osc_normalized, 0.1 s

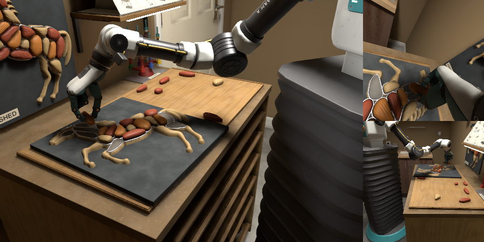R 529 -417 86, 0 0 -100, 99 16 0, 8, tips 15 30 124, 16 62 125, 7 45 63, -10 43 56, -22 41 51. Base. Camera 529 381 471, -29 -83 -47, -94 34 -1

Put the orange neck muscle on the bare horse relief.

[0.001, -0.005, 0.003, 0.009, -0.001, 0.075, 1.00, 0.000, 0.000, 0.000, 0.000, 0.000, 0.000, 0.000, 0.000, 0.000, 0.000, 0.000, 0.000, 0.000, 0.000, 0.000, 0.000, 0.000, 0.000]
